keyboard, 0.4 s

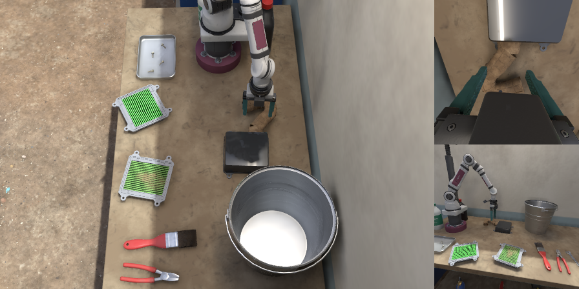R 118 1352 838, 0 100 1, -100 0 10, 72. Camera 1437, -1 88 47, 100 1 0

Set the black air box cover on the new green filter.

> a4 f3 s25
